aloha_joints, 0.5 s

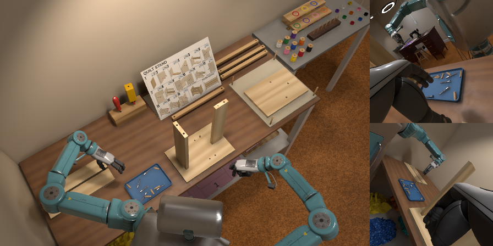R joints 127 36 -120 96 -11 51 104, 462 -49 1010, -14 31 -94, -15 93 33, 0, tips 21 44 81, 17 48 124, 6 44 74. L joints 80 111 -78 98 144 -89 -93, 270 478 947, -8 -21 -97, -21 96 -19, 76, tips 15 -1 124, 21 -93 125, 4 -93 125. Torso joints 226. Base. Camera -121 -116 2397, 45 24 -86, 43 -90 -2
[1.390, 1.942, -1.368, 1.712, 2.516, -1.560, -1.629, 0.80, 0.015, -0.001, 0.124, 0.021, -0.093, 0.125, 0.004, -0.093, 0.125, 2.219, 0.631, -2.096, 1.671, -0.200, 0.887, 1.809, 0.00, 0.021, 0.044, 0.081, 0.017, 0.048, 0.124, 0.006, 0.044, 0.074, 0.226, 0.000, 0.000, 0.000]

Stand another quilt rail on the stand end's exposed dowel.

[1.414, 2.035, -1.525, 1.623, 2.229, -1.792, -2.294, 0.80, 0.016, -0.001, 0.124, 0.021, -0.093, 0.125, 0.004, -0.093, 0.125, 2.216, 0.630, -2.096, 1.670, -0.200, 0.887, 1.808, 0.00, 0.022, 0.045, 0.081, 0.017, 0.047, 0.124, 0.006, 0.043, 0.075, 0.227, 0.000, 0.000, 0.000]
